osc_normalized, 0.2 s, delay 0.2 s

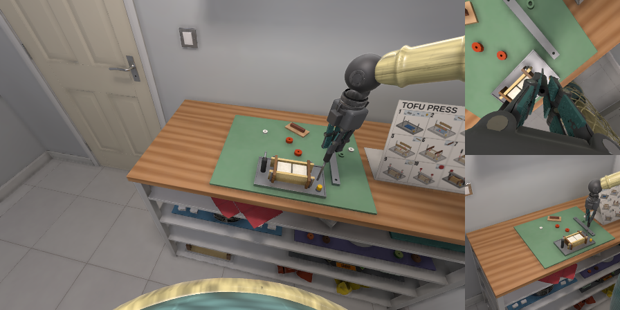R 645 -292 198, 0 0 -100, -94 -34 0, 15. Base. Camera 132 3 640, 72 3 -70, 5 -100 0

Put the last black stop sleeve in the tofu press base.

[0.003, 0.001, -0.065, 0.000, 0.000, 0.000, 0.99, 0.000, 0.000, 0.000]
